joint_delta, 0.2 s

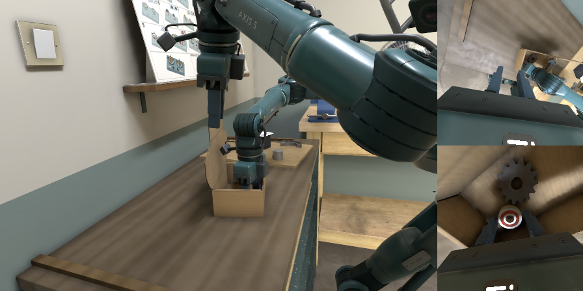R joints 95 5 -104 78 -83 78 -91, 468 37 820, 0 -1 -100, -29 -96 1, 57. L joints 101 46 -67 86 101 -105 49, 502 226 1083, 15 -24 -96, 4 -97 25, 31. Torso joints 294. Base. Camera 374 729 1165, 24 -94 -26, -97 -23 -7

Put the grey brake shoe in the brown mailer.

R531508522508523530498500 L500501500501500500500500 B500500500
